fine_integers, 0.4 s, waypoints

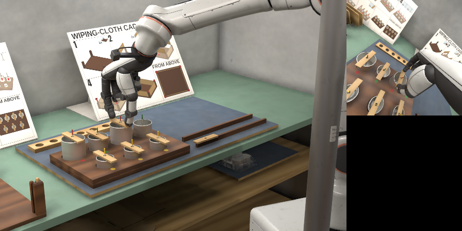R 463 433 909, 0 0 -100, 93 36 0, 33, tips 22 32 176, 22 107 178, 9 63 91, -14 60 82, -31 58 74. Base. Camera -908 773 1413, 89 -32 -34, -34 -94 -1
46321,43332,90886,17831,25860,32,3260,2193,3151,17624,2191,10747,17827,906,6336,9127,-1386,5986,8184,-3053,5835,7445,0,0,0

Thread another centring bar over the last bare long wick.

46297,43306,90805,17806,25840,-58,3352,2144,2701,17674,2141,10897,17827,906,6236,9677,-1486,5936,8534,-3003,5735,7645,54,101,4
